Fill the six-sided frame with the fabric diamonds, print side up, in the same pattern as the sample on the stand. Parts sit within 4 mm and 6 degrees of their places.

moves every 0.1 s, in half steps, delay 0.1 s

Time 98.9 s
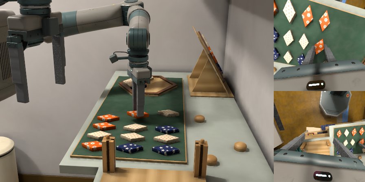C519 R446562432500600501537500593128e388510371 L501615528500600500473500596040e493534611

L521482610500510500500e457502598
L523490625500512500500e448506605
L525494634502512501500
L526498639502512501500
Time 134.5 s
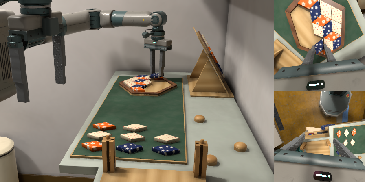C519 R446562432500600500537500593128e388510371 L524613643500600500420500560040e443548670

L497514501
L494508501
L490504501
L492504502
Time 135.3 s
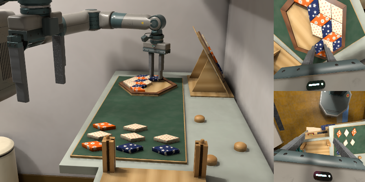C519 R446562432500600500537500593128e388510371 L523617643500600500420500560040e442549671

L498500499500502500512
hold
hold
hold
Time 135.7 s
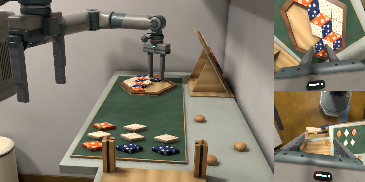C519 R446562432500600500537500593128e388510371 L523617643500600500420500560052e442549670

L497494501
L497486501
L497478498
L493476486500502500500
L487480470500506500500
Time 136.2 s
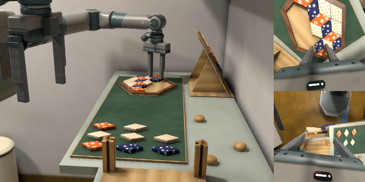C519 R446562432500600500537500593128e388510371 L523616644500600500420500560052e442549671

L476486446500510500500
L466490420500512500500
L456492397500514500500
L449494380500516500500e518488488
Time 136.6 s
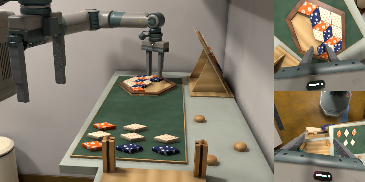C519 R446562432500600500537500593128e388510371 L520614636500600500423500564052e442549670

L445496373500516500500e525486483
L444498370499516502500e533482479
L444500370497514501500e542482473
L445498368497514501500e551478466
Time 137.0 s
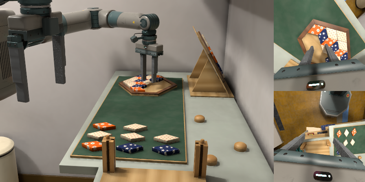C519 R446562432500600500537500593128e388509371 L512613615501600501429500571052e446547669

L445498368497516501500e558474459
L443498369499516502500
L444498367499516502500
L443498369499516502500
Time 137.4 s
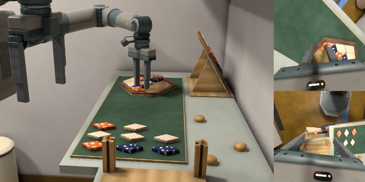C519 R446562432500600500537500593128e388509371 L504613593501600501436500577052e455543663

L445498368497516501500e579470423
L444498370497516501500e582468412
L444498370499514502500e584466405
L444496370499514502500e585470393
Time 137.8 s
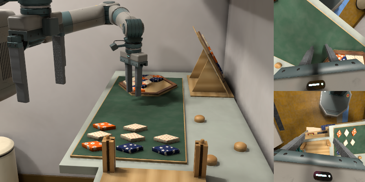C519 R446563432500600500537500593128e388510371 L495613571500600501443500582052e468538651

L445498368499514502500e583472385
L444498370497516501500e576474378
L444498370498516499500
L444500370498516499500
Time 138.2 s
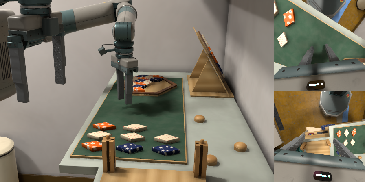C519 R446562432500600500537500593128e388510371 L487613549500600501450499587052e483533632

L444502370497516501500
L446504371499516502500e551490354
L451504382497516501500e538492362
L456506399500514500500e529492380
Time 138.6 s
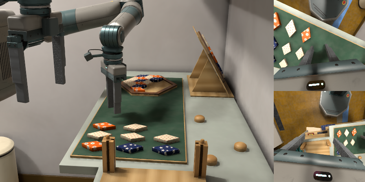C519 R446562432500600500537500593128e388509371 L479614530500600501457500590052e493530608

L467506426497512501500e517502413
L478504450497510501500e510504442
L489500473
hold
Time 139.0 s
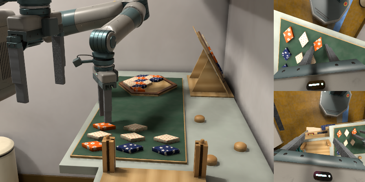C519 R446562432500600501537500593128e388509371 L472615512500600501465499594052e497529591

hold
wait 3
L498500503
L499500504
hold
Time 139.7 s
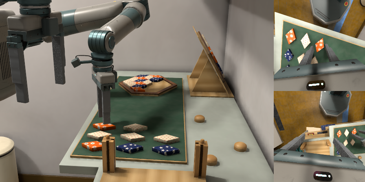C519 R446562432500600501537500593128e388509371 L472615511500600500467500594052e498529589

hold
hold
L498510503
L498520503
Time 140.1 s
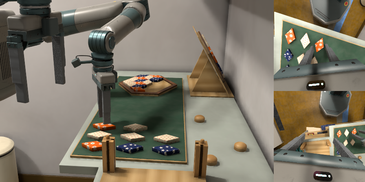C519 R446562432500600501537500593128e388509371 L472615511500600500467500594052e498529590

L498526503
L499524502
L499518502
hold
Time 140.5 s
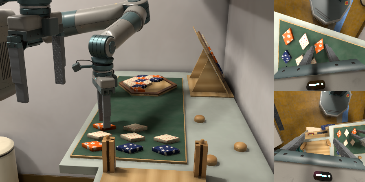C519 R446562432500600501537500593128e388509371 L472619511500600500467500594052e498532589

L497504501
hold
L497500501500500500460
L499498502500500500460
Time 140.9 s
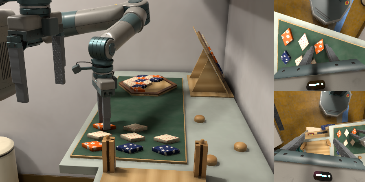C519 R446562432500600501537500593128e388509371 L472620511500600500467500594052e498533589

L499498502500500500460
L499498502500500500490
L499496502500500500490
L499484502500500500490
L499470504
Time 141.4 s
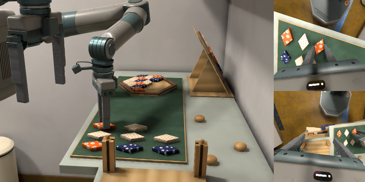C519 R446562432500600501537500593128e388509371 L472620511500600500467500594040e498533589

L503458514500502500500
L510454528500504500500
L521462555500508500500e483476566
L534472580500510500500e477490593
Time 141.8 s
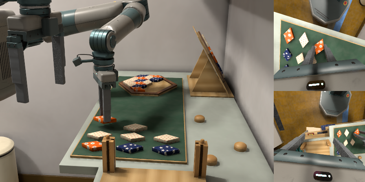C519 R446562432500600501537500593128e388509371 L473614514500600500468500595040e497530592

L544484603500512500500e469502621
L551490620500512500500e459514638
L554494629501514498500e450518637
L555496632501514498500e441520636
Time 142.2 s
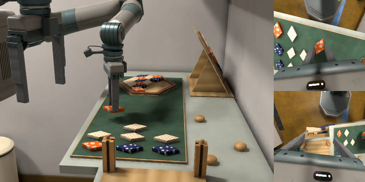C519 R446562432500600501537500593128e388510371 L480611531500600499475501597040e492529611

L555498632503514499500
L556500630503512499500
L556498630503512499500
L556498630501512498500
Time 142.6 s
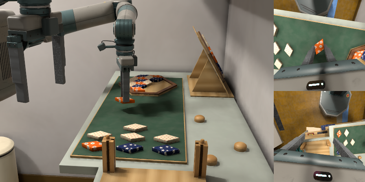C519 R446562432500600501537500593128e388510371 L489611553500600499482500598040e481533635

L556498630501512498500e423526595
L556498630501512498500
L557498628503512499500
L554498629503512499500
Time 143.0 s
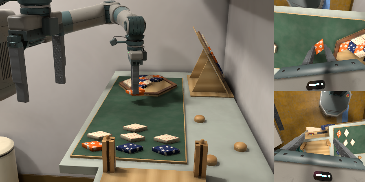C519 R446562432500600501537500593128e388510371 L498611572500600499489501599040e467538652

L556498630503514499500
L556498630501514498500
L557500628501514498500
L555500627501512498500
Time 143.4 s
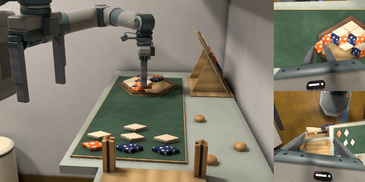C519 R446562432500600501537500593128e388510371 L508611597500600499498501600040e455543662

L555502627503512499500
L555502627503512499500
L550504617501512498500
L544504601501512498500
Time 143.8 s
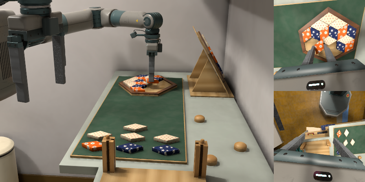C519 R446562432500600501537500593128e388510371 L517612619499600499505501600040e448546667

L533504574502510497500
L522500550504508498500
L511498527
hold
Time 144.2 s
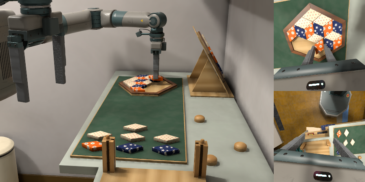C519 R446562432500600500537500593128e388510371 L522613632500600500511500599040e446547669

L500498500500502500500
L498498499
hold
hold
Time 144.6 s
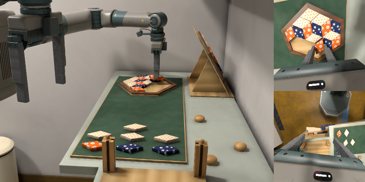C519 R446562432500600500537500593128e388510371 L523613633500600500512500599040e446547669

hold
hold
hold
L496496495
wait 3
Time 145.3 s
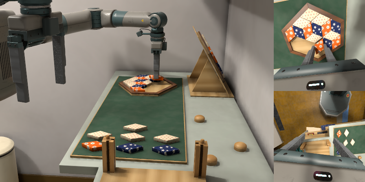C519 R446562432500600500537500593128e388510371 L523613633500600500512500599040e446547669

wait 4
L499504497
L499512497
L499516497
L498514499
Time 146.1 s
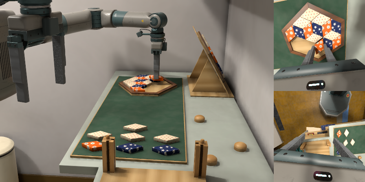C519 R446562432500600500537500593128e388510371 L523613632500600500512500599040e446547668

L496508502
L492504504
L492504504
L494504501
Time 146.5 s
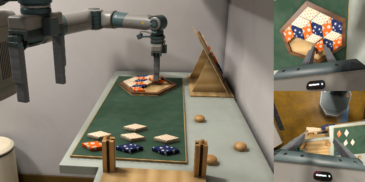C519 R446562432500600500537500593128e388510371 L523616632500600500512500599040e446548669

L497504501
L498502499
L498500499
L498498499501502498512
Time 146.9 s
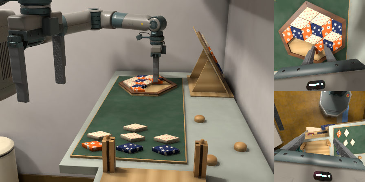C519 R446562432500600500537500593128e388510371 L522617633500600500512500599040e445548669

hold
hold
hold
hold
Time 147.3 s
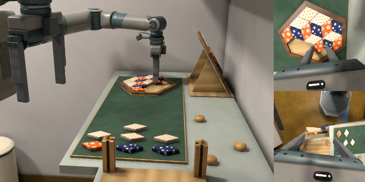C519 R446562432500600500537500593128e388510371 L522617633500600500513500599052e445548669

L497488498
L497480498500498500500
L494476487500496500500
L491480470500492500500
L485484442500488500500
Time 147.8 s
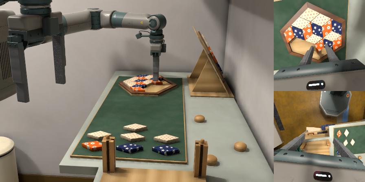C519 R446562432500600500537500593128e388510371 L522615632500600500512500599052e445548669

Re502500501 L482490419500484500500e527484484
L477492394500482500500
L472494379500482500500
L470496368500482500500
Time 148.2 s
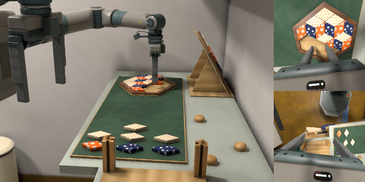C519 R446562432500600500537500593128e388509371 L520613618500600501502499600052e449546667

L468498367499482502500
L469498365497482501500
L469498365497482501500e565472445
L471498366498482499500
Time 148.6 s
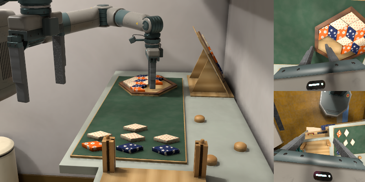C519 R446562432500600500537500593128e388509371 L515613595500600501492499600052e458543660

L471496366500482500500
L471496366499482502500
L469498365497482501500
L469498365497482501500e572474406
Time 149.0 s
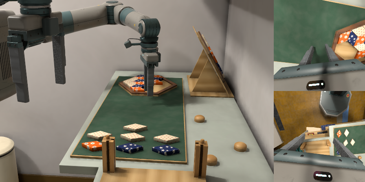C519 R446562432500600500537500593128e388509371 L511613573500600501481499598052e470538649

L468498367498482499500
L470498368498482499500
L470498368498482499500
L469500365497482501500
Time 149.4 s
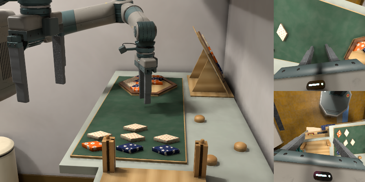C519 R446562432500600500537500593128e388509371 L507613550500600501470499596052e482534633

L469500365499482502500e555486376
L471502366499482502500e549486372
L471502369500482500500e541486372
L474504380498482499500e532492382
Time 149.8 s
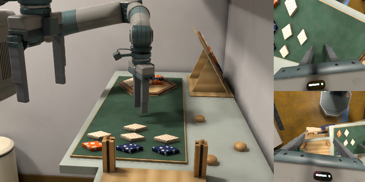C519 R446562432500600500537500593128e388509371 L502614527500600501460499592052e492531613

L476504395498482499500
L481504423498484499500
L486502448498488499500
L492502473
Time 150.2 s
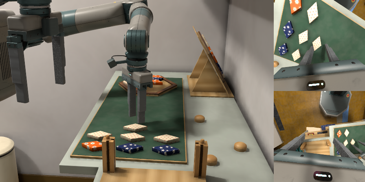C519 R446562432500600501537500593128e387509371 L499615510500600501451499587052e497530594

hold
hold
L499498502
hold
hold
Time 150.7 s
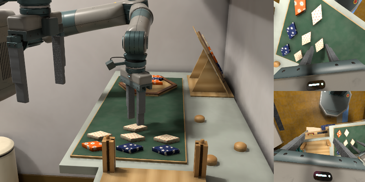C519 R446562432500600501537500593128e387509371 L499615508500600500450500586052e498530591

hold
hold
L501500503
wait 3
L498508503
L496520502
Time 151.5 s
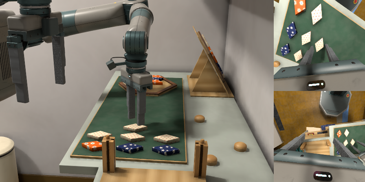C519 R446562432500600501537500593128e387509371 L499615508500600500450500586052e498531591

L496526502
L499524502
L499516502
L499510502
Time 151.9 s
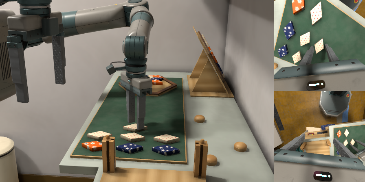C519 R446562432500600501537500593128e387509371 L499619508500600500450500586052e498533591

hold
hold
hold
L497498501500500500460
L497498501500500500460
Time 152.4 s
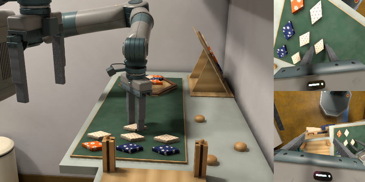C519 R446562432500600501537500593128e387509371 L499620508500600500450500586052e498534591

L499498502500500500460
L499498502
L499490502
L499476502
L500462507500496500500
